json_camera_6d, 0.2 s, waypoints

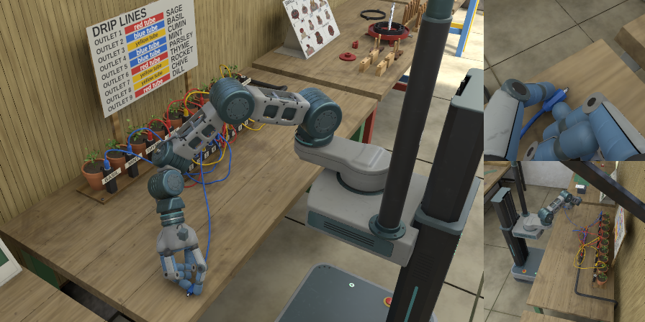R -138 314 1132, 21 97 -9, -88 22 41, 4, tips 0 -29 161, -17 0 122, 0 -6 143, 23 0 94. Base. Camera 916, -1 -82 -58
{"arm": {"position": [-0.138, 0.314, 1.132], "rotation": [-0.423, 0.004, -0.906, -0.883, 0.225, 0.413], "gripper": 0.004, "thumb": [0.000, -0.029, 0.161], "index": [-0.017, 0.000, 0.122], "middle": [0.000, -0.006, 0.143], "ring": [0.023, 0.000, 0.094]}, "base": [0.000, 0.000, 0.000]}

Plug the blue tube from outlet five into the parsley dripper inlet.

{"arm": {"position": [-0.141, 0.291, 1.116], "rotation": [-0.421, 0.004, -0.907, -0.886, 0.214, 0.412], "gripper": 0.000, "thumb": [0.000, -0.019, 0.158], "index": [-0.024, 0.000, 0.113], "middle": [0.000, -0.015, 0.136], "ring": [0.024, 0.000, 0.098]}, "base": [0.000, 0.000, 0.000]}
